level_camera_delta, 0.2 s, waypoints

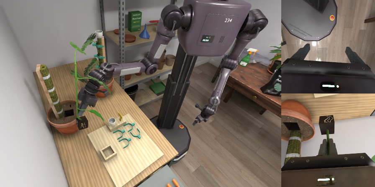R -264 628 505, -43 80 -42, 59 -10 -80, 7. L 574 998 782, 7 96 27, 83 -20 51, 110. Base. Camera 1665, 5 68 73, 100 -8 0

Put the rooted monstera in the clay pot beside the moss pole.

R476484519502500499498 L500500501499501500500 B500500500
